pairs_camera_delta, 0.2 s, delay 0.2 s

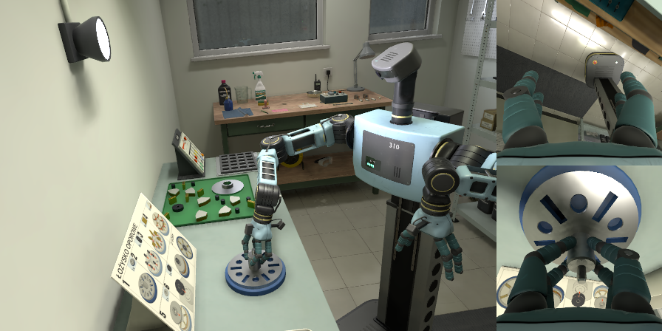R 20 300 1125, -17 95 25, 49 30 -82, 13, tips 21 -11 128, 19 18 130, -19 20 131, -19 -15 130. L 439 224 850, 8 91 40, -53 -30 79, 112, tips 19 66 131, 19 -66 131, -19 -66 131, -19 66 131. Base. Camera 783, -8 -92 -40

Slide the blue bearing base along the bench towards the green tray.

R: position x=-12 y=-28 z=+62 rotation rx=+0.4 ry=+0.0 rz=+0.5 grip=-13 thumb thumb_x=-2 thumb_y=+17 thumb_z=-9 index index_x=+0 index_y=-36 index_z=-21 middle middle_x=+0 middle_y=-37 middle_z=-22 ring ring_x=+0 ring_y=+34 ring_z=-21 | L: position x=+0 y=-1 z=+1 rotation rx=-0.1 ry=+0.0 rz=+0.0 | base forward=+0 left=+0 turn_left=+0.0
